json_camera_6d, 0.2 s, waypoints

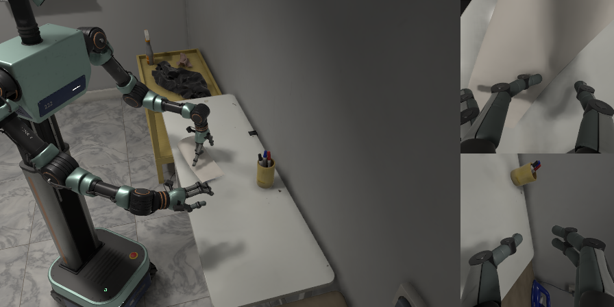R -88 154 1369, 84 0 54, 37 -73 -57, 47, tips 0 -33 145, 12 31 146, -12 32 146. L -126 -7 1878, 3 72 70, 50 -62 61, 106, tips 0 71 146, 12 -1 142, -12 -104 128. Camera 2046, 0 -78 -62
{"right": {"position": [-0.088, 0.154, 1.369], "rotation": [-0.398, -0.682, 0.614, 0.372, -0.731, -0.572], "gripper": 0.047, "thumb": [0.000, -0.033, 0.145], "index": [0.012, 0.031, 0.146], "middle": [-0.012, 0.032, 0.146]}, "left": {"position": [-0.126, -0.007, 1.878], "rotation": [-0.868, -0.331, 0.372, 0.497, -0.615, 0.612], "gripper": 0.106, "thumb": [0.000, 0.071, 0.146], "index": [0.012, -0.001, 0.142], "middle": [-0.012, -0.104, 0.128]}}

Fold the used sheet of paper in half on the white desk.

{"right": {"position": [-0.087, 0.155, 1.369], "rotation": [-0.398, -0.682, 0.614, 0.372, -0.731, -0.572], "gripper": 0.047, "thumb": [0.000, -0.033, 0.145], "index": [0.012, 0.031, 0.147], "middle": [-0.012, 0.032, 0.146]}, "left": {"position": [-0.139, -0.034, 1.884], "rotation": [-0.881, -0.323, 0.346, 0.472, -0.659, 0.585], "gripper": 0.107, "thumb": [0.000, 0.071, 0.146], "index": [0.012, -0.001, 0.142], "middle": [-0.012, -0.103, 0.128]}}
